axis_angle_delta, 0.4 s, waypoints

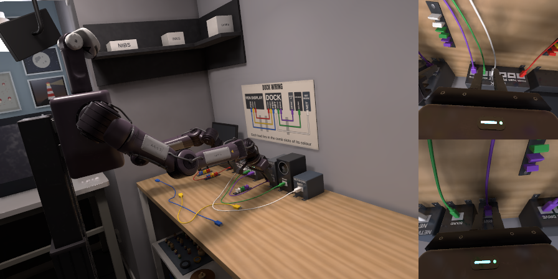R 743 -72 51, 51 4 -86, -7 100 0, 17. L 666 109 91, 50 3 -86, -7 100 0, 23. Base. Camera 22 -1112 554, 39 89 -22, 89 -43 -15

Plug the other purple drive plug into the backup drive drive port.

right position: 0.2 0.0 0.1; rotation: -0.10 -0.98 0.18 0.3; gripper: 3.2
left position: 0.1 0.0 0.0; rotation: -0.13 0.97 -0.22 0.1
base: 0.0 0.0 0.0
